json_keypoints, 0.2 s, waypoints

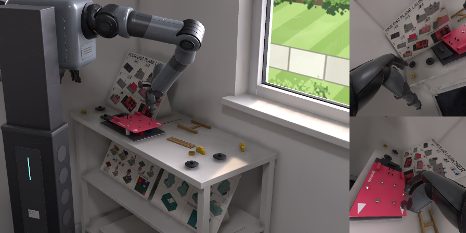R 409 -242 118, 5 4 -100, 82 57 6, 26, tips 17 25 123, 25 68 124, 6 68 124, -13 40 67. L 419 180 194, -1 0 -100, -94 34 0, 96, tips 17 13 122, 29 -106 123, 6 -107 125, -18 -107 121. Base. Camera -1542 -1036 849, 89 31 -34, 33 -94 0
{"right": {"points": [402.6, -246.2, 238.2, 389.6, -254.8, 117.0, 427.5, -228.3, 119.9], "thumb": [17.2, 25.1, 123.5], "index": [25.4, 68.1, 124.3], "middle": [5.6, 67.9, 124.3], "ring": [-13.1, 40.2, 66.8]}, "left": {"points": [419.4, 179.8, 314.4, 364.3, 199.3, 194.6, 473.3, 159.8, 194.2], "thumb": [16.9, 12.7, 121.9], "index": [29.1, -106.0, 123.5], "middle": [5.6, -107.0, 124.6], "ring": [-18.0, -107.0, 121.0]}, "base": [0.0, 0.0, 0.000]}

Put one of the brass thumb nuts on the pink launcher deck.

{"right": {"points": [406.6, -265.3, 240.1, 390.4, -269.1, 119.0, 434.4, -254.0, 121.6], "thumb": [17.2, 25.2, 123.5], "index": [25.9, 68.0, 124.4], "middle": [5.6, 68.6, 124.2], "ring": [-13.2, 40.3, 66.3]}, "left": {"points": [419.6, 179.9, 314.3, 364.5, 199.5, 194.5, 473.6, 160.0, 194.0], "thumb": [16.8, 12.6, 122.0], "middle": [5.6, -106.9, 124.6]}, "base": [0.0, -0.1, 0.000]}
